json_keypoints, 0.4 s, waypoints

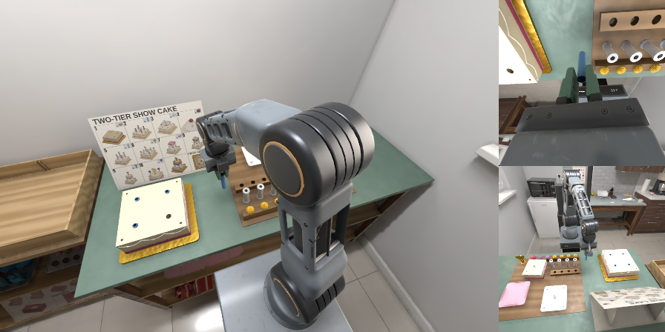R 433 98 185, -1 0 -100, 12 -99 0, 15. Base. Camera 14 141 683, 63 -21 -75, -32 -95 0
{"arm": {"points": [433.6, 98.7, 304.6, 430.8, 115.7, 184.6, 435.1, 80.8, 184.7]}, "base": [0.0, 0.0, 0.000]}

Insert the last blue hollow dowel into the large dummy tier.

{"arm": {"points": [403.8, 259.4, 321.5, 399.1, 274.3, 201.6, 407.4, 245.4, 201.4]}}
